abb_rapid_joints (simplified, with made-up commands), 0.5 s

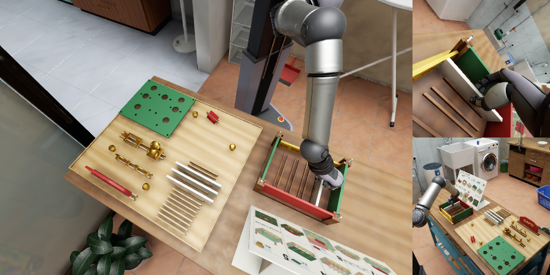R joints 127 28 -15 84 60 -34 -114, 545 -334 62, 3 -1 -100, 85 52 2, 15, tips 13 25 104, 20 54 106, 6 53 105, -9 33 55. Torso joints 749. Base. Camera 521 -757 748, -42 24 -88, 53 85 -3
MoveAbsJ [127.3,28.4,-14.7,83.6,59.6,-33.7,-113.6], v10, fine, tool0;
g_MoveTo 15.4;
Set_thumb [12.5,25.4,104.2];
Set_index [19.6,53.5,105.6];
Set_middle [5.8,53.1,105.2];
Set_ring [-8.7,33.4,55.0];
Set_torso [749.0];
Set_base [0.0,0.0,0.0];

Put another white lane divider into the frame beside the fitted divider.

MoveAbsJ [140.2,22.4,-25.4,88.7,57.5,-39.2,-103.9], v150, fine, tool0;
g_MoveTo 15.5;
Set_thumb [12.5,25.3,104.2];
Set_index [19.5,53.5,105.7];
Set_middle [5.8,53.1,105.1];
Set_ring [-8.7,33.8,54.8];
Set_torso [748.0];
Set_base [0.1,0.0,0.0];
